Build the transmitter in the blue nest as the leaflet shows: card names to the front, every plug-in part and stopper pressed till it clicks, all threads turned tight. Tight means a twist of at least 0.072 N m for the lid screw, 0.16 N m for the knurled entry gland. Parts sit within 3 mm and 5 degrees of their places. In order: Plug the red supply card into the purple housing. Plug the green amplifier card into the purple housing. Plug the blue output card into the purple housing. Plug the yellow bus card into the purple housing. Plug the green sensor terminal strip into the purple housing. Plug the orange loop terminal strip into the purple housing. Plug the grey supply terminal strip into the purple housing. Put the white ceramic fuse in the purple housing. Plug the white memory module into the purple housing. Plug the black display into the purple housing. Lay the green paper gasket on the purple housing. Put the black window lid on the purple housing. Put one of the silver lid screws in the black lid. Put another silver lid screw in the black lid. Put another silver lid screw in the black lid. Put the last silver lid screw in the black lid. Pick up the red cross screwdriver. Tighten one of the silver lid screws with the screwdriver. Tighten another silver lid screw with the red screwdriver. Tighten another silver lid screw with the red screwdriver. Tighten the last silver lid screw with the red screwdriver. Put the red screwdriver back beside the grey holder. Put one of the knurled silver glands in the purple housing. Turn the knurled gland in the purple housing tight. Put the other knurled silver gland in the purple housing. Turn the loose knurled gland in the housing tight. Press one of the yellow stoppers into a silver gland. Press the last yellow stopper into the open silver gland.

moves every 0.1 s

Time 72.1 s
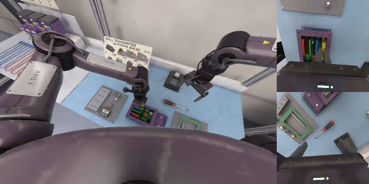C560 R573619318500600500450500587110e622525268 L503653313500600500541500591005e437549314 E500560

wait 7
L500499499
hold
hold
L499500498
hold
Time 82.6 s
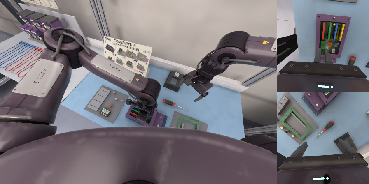C560 R573619318500600500451500587110e621525269 L509647291500600500542500591011e447548315 E500560

L499527499
L499518499
L499509499
hold
hold
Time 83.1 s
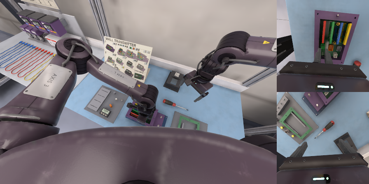C560 R573619318500600500450500587110e621525268 L509656291500600500542500591011e449553315 E500560

hold
hold
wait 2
L499504498
L499509499500500501500
L499510499
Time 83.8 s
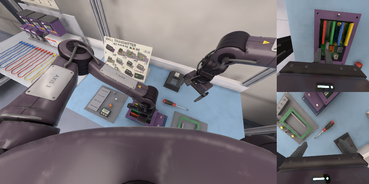C560 R573619318500600500451500587110e621525269 L510659290499600500542500591011e449555314 E500560

L499510499
L498510499
L499510499e502503500
L499508499
hold
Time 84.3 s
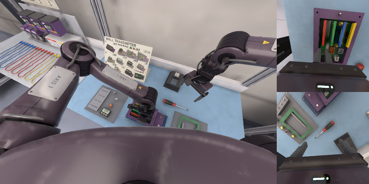C560 R573619318500600500450500587110e622526269 L510661291499600500542500591011e451556315 E500560

hold
hold
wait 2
L499506499
L499503499
L499500499
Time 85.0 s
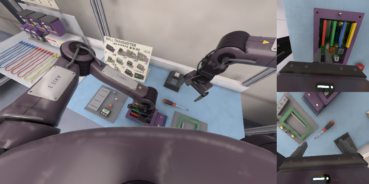C560 R573619318500600500450500587110e622525269 L509661291499600500542500591011e450555314 E500560

L499498499
hold
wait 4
L499498499500500500510
L499498499500500500508
hold
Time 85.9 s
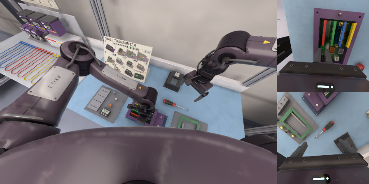C560 R573619318500600500450500587110e621525268 L509661290499600500542500591011e450556314 E500560

hold
hold
L499499499
hold
hold
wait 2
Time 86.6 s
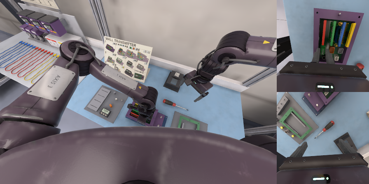C560 R573619318500600500451500587110e621525268 L509660291499600500542500591019e450555314 E500560

L499490499
L499478499
L498467499
L496463499500501500505
L484470505500505500500
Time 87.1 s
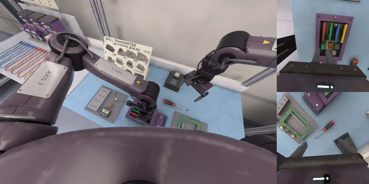C560 R573619318500600500450500587110e621525268 L509648291499600500542500591019e447548315 E500560

L469481512500510500500e466479498
L459494517500512500500
L455505518500512500500
L455510518500512500500
L455511518500512500500
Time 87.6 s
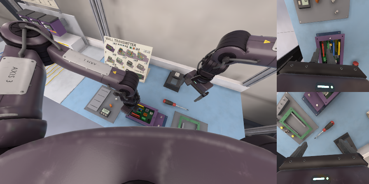C560 R573619318500600500450500587110e622525268 L489645300500600500560500580024e425541312 E500560

L456511518500511500500e460496486
L455511518500511500500e461496483
L455511518500512500500
L455512518500512500500e461509478
L456512519500512500500e462517476
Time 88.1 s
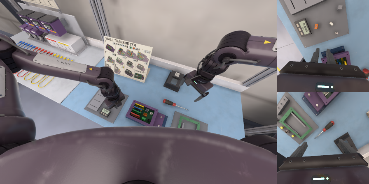C560 R573619318500600500451500587110e622526268 L465651310500600500576500565024e403542302 E500560

L457515517500512500500e468518477
L465517514501510500500e476519481
L473519510501508500500e484516487
L484518505500506500500e494510495
L494514502500504500500e501507501
